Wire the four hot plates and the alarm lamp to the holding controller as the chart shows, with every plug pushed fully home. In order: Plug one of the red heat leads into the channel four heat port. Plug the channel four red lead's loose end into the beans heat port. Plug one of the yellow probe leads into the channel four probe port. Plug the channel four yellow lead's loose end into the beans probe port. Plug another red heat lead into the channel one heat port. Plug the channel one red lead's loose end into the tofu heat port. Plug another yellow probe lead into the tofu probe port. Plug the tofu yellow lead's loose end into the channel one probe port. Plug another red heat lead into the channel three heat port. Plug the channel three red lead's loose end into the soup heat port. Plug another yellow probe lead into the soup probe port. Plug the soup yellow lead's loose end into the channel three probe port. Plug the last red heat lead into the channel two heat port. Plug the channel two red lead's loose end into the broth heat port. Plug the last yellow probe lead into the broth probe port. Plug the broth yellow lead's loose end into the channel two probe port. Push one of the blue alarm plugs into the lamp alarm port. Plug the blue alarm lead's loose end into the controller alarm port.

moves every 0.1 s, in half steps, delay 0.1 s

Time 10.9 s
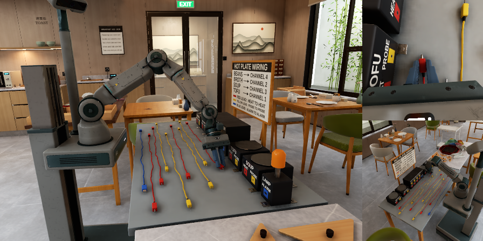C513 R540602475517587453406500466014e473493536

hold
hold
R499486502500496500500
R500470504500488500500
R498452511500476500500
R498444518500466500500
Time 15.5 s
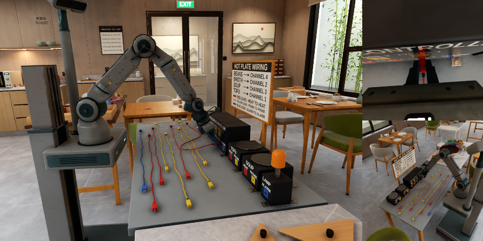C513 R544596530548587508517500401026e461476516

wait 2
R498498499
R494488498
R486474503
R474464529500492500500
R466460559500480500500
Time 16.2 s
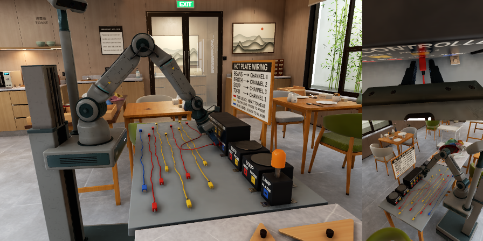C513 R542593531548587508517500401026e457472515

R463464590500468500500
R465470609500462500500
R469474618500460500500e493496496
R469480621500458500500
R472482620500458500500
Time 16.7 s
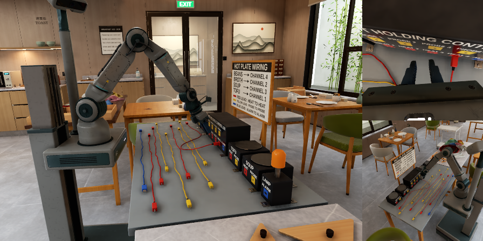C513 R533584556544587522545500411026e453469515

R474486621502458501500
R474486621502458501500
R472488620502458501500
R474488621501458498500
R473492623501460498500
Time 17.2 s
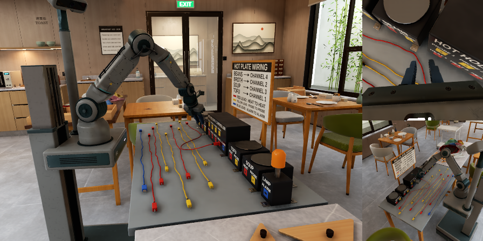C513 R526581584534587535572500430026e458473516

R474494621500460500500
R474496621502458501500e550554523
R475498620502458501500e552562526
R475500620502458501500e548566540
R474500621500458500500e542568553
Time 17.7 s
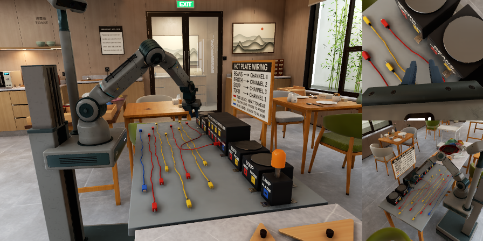C513 R519579618517587546593500464026e471488525

R474504621501458498500e538574563
R475510620501460498500e533578571
R476516618502460501500
R475524612502460501500
R479532598502464501500
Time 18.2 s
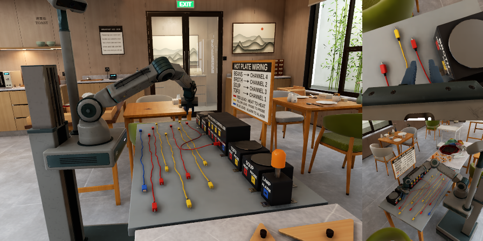C513 R513582649499587549600501500026e478509544

R484536568501476498500
R491536540501488498500
R497522515501496498500
hold
R501500498
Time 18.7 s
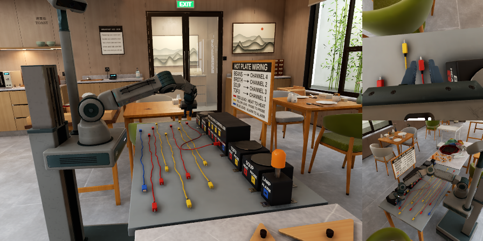C513 R510590661492587549599500516026e478519554

hold
R500502500
R494516501
R490534501
R491550499
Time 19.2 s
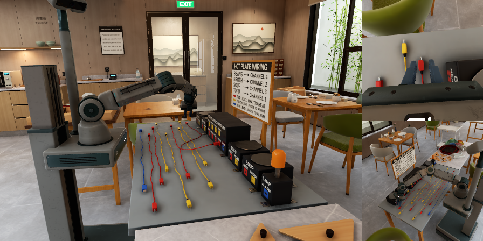C513 R509592661492587549599500516026e479520554

R496552500
R498540499
R500524500
hold
R500504500
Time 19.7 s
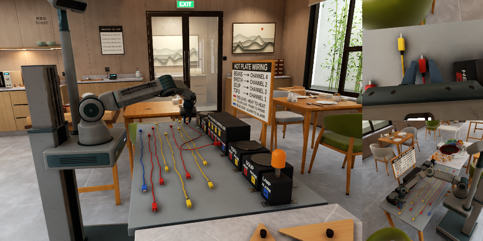C513 R508601661492587549599500515026e479524555

hold
R500500500500500500474
hold
hold
hold
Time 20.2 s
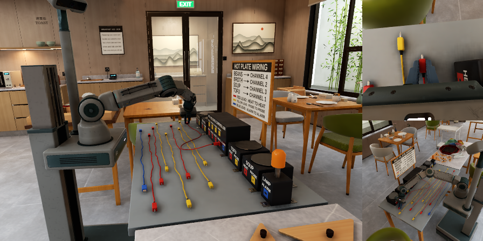C513 R508602661492587549599500515014e479524555

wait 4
R498498499
hold
hold
hold
R501490498500504500500
R499478497500512500500
R502464494500524500500
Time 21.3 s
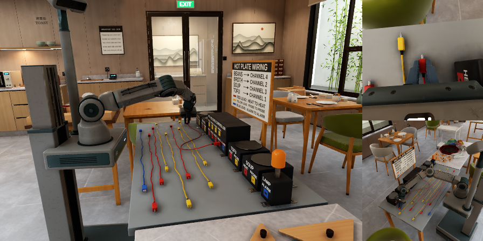C513 R508601661493587549599500514014e479522555

R502458489500532500500
R505456482500538500500e482430488
R505458474500538500500e477428488
R505462467500538500500e472426489
R505468463498538499500e464426493
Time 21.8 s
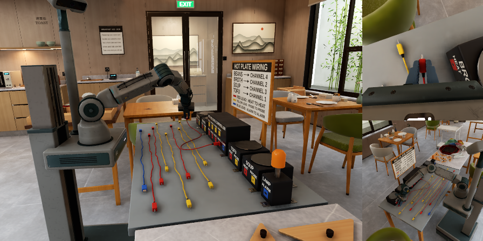C513 R509590657508587550599500484014e474504552

R504476457498538499500
R503482454500538500500
R505486451500538500500
R507490449500538500500
R505496451498538499500
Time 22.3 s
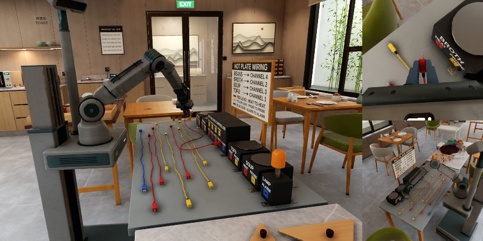C513 R510585646524586544588500452014e463487552

R505500448498540499500
R505502448500540500500
R506506447500538500500
R508510448500538500500
R508512451498538499500
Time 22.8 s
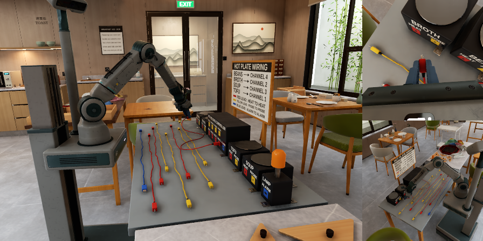C513 R511586633537587534567500426014e450478558

R507512452498540499500
R508516451500540500500
R512520453500538500500
R512522455500538500500
R513526461498536499500
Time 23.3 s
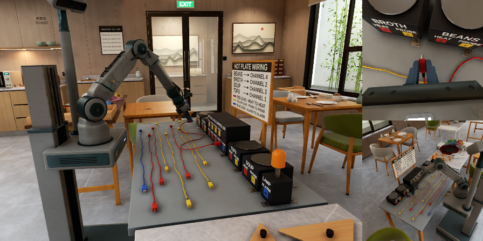C513 R514590622545587521541500409014e442477565

R515528469498534499500
R516526479500526500500
R515522488500516500500
R508512495500508500500
R503504499
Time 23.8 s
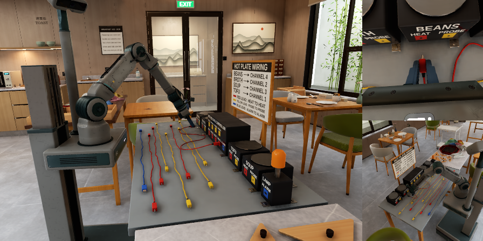C513 R518597615549587508516500401014e440482574

hold
hold
R515502503
R531502508499498502500
R541502507
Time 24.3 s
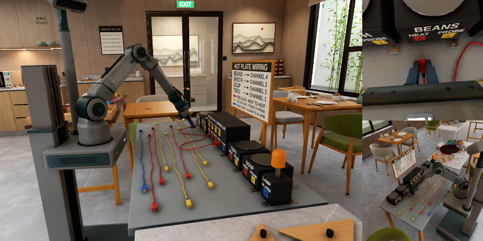C513 R519597615549587507515500401014e443483573

R539500506
R530500505
R524500504
R519500503
R519500503
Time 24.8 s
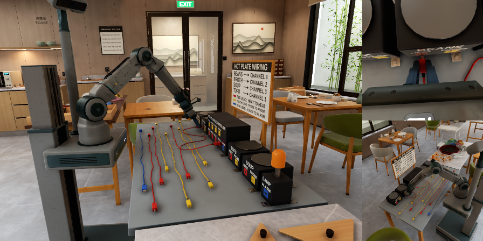C513 R527597617548587507516500401014e449487571

R522500502
R524500504
hold
R515502503
hold
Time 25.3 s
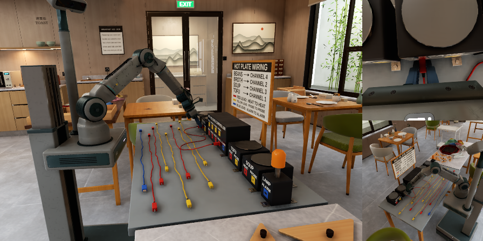C513 R529597617548588507516499401014e451488570

hold
R504500500
R498500499e499494497
R496500500e499496497
R498500499502500501512e501498498
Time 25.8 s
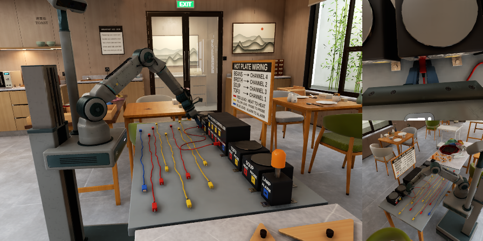C513 R529597617548587508516500401014e450487570

hold
R498500499500500500500
R497500501
R497498501
R493488500
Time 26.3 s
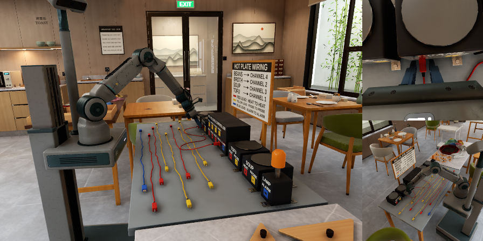C513 R529597617548587508516500401026e450487570

R487476494500502500500
R482466469500508500500
R481464440500518500500
R484470414500528500500
R490478401500534500500
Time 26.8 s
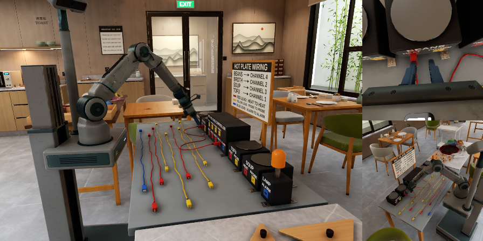C513 R525590607549587503505500400026e444479567

R494484391500538500500
R495488390500540500500e485476479
R497490391498538499500
R500492390498538499497
R499492392500538500500
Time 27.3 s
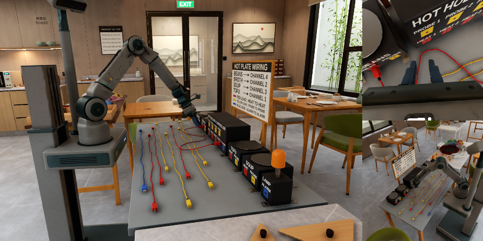C513 R524587579548587486472500404023e440472562

R499494392500540500500
R499494392500538500500
R499496392499538502500
R500496390499538502500
R500498393498538499500
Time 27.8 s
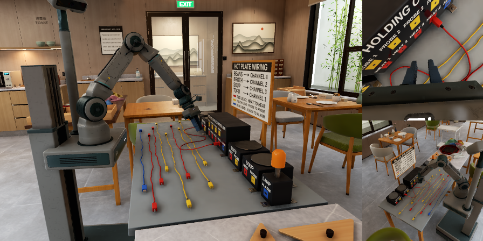C513 R524586551540587472441500419023e441470557

R499498392498538499500
R497500394500538500500e521500471
R500500393500538500500e526502467
R500500393500538500500
R499502395498538499500
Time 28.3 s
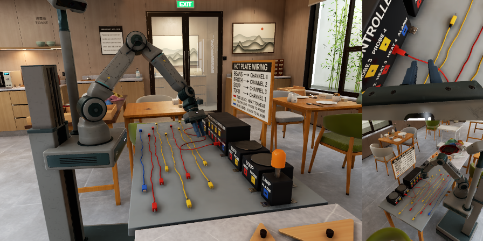C513 R524585524528587460418500443023e446471550

R500502393498538499500
R499504395499538502500
R501506396500538500500
R500510400500538500500
R502512408498534499500
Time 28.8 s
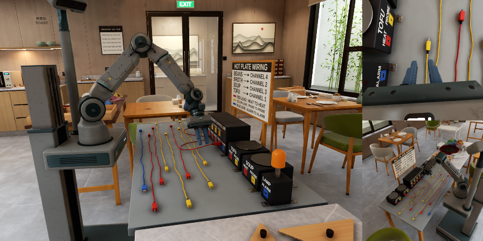C513 R524587497513587452403500474023e455475542

R501516429500522500500
R500516452500512500500
R501510477
R500504493
hold
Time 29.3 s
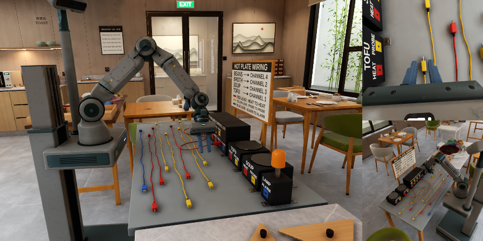C513 R525590486508587451401500485023e460478537

hold
R500518500
R499538502500498500500
R499552502
R500550500
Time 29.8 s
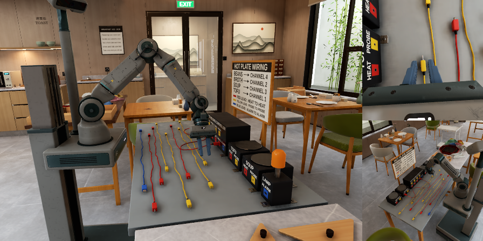C513 R524596486508587451401500484023e463482539

R500540500
R500524500
R500510500
hold
hold
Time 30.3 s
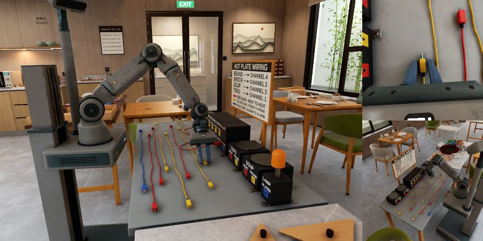C513 R524602486508587451401500484023e466486540

R500500500500498500477
hold
hold
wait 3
R500486500500494500500
R502474501500486500500
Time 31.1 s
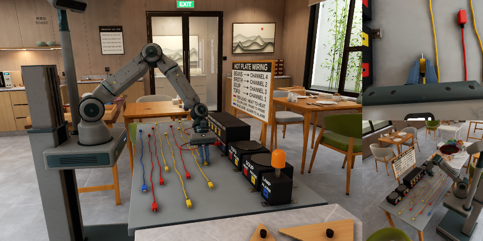C513 R524602486509587451402500482012e466485540

R505458503500474500500e470462483
R506452506500466500500e462454478
R508446510500460500500e458450477
R505448515500460500500
R506450520500460500500
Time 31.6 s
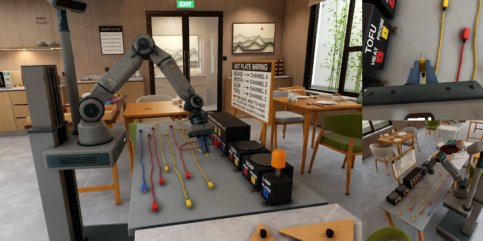C513 R526589488523587456411500454012e456474535

R505452525500458500500
R504454531502458501500
R500458536502460501500
R502462542500460500500
R500468548500458500500
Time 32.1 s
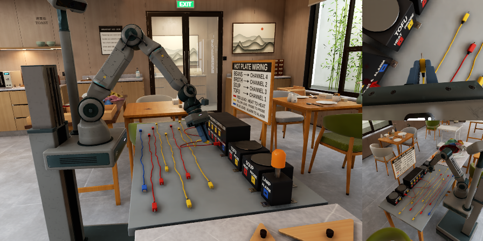C513 R527579495536587466431500428012e447465530

R501474550500458500500
R500482552500458500500
R501488558500460500500
R500496559502460501500
R502500559502458501500
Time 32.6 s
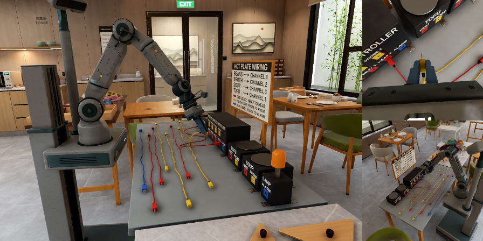C513 R527574509546586480461500408012e439460526

R501508558502458501500
R504514557500458500500
R505520555500460500500
R509526549500460500500
R512530541502464501500
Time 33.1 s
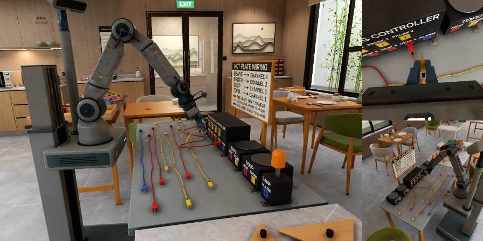C513 R528577524550587500501499400012e440460518

R515528529502472501500
R514524516503482499500
R509514508501492498500
hold
hold
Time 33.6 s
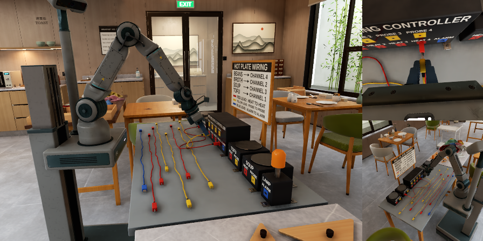C513 R530582529550586508515500401012e446464514

R498498499500500500500
hold
hold
R518500502500498500500
R534500503
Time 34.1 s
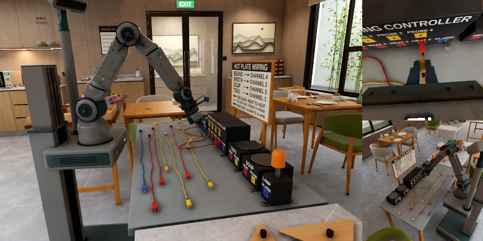C513 R531582529550586508516500401012e446464513

R543502504501498498500
R542500506
R533498505
R527498503
R521500504
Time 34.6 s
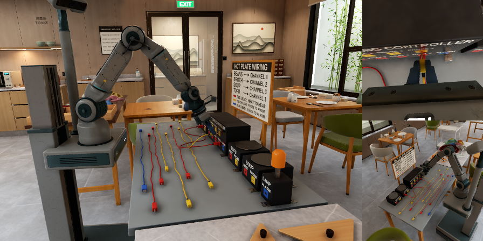C513 R540582530550586509516500401012e451468510

R521500504
R527500503
R527500503
R524500504
hold
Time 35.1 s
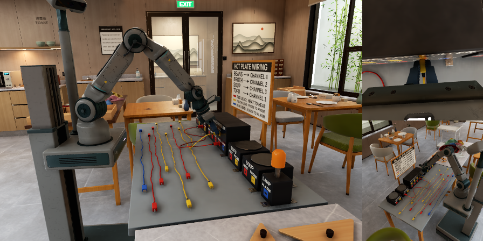C513 R544582530549587508516500401012e454470509

hold
R507500500
R498500499
hold
R498500499498500499512
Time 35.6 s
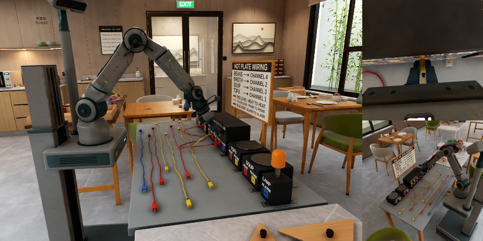C513 R544582530550586509516500401012e453470510

hold
R498500499500500500500
hold
R498498499
R496486500
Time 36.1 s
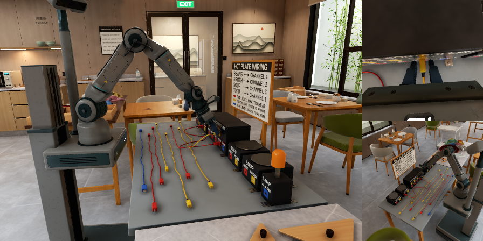C513 R543582530550586508516500401024e453469510

R486476503500498500500
R472470529500492500500
R461472560500484500500e471478500
R456480593500472500500e478484505
R458490606500466500500e490492508
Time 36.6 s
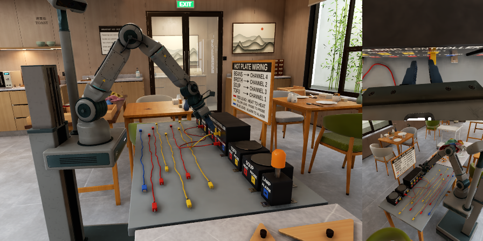C513 R536576541549586514527500404024e447465510

R458498616499462502500
R462500618499462502500
R462502618502462501500
R462504618502462501500
R463506619500462500500
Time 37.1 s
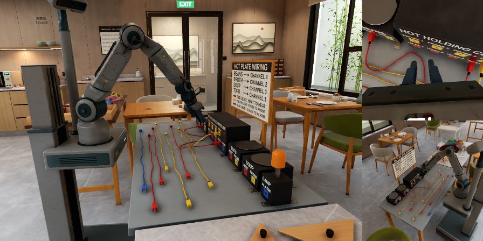C513 R527576568542586527554500416024e448465513

R463506619500462500500
R463508619500462500500
R464508615502462501500
R464510618502462501500
R464510618500464500500
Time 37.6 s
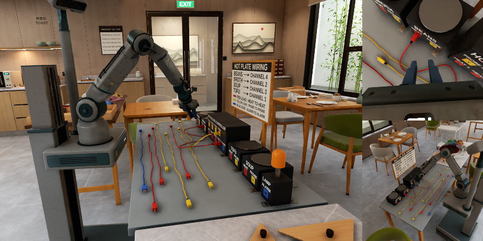C513 R516578601529586541581500441024e458473521

R464510618500464500500e547550535
R464510618500462500500
R467512614502462501500
R464512618500462500500
R464514618500462500500
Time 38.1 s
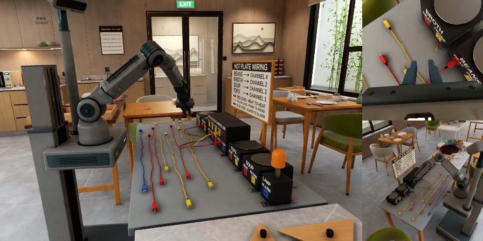C513 R508580628516587547595500468024e467484529

R466516616500462500500
R466518616502462501500
R464518615500462500500
R465520609501464498500
R469520599501468498500e503582580
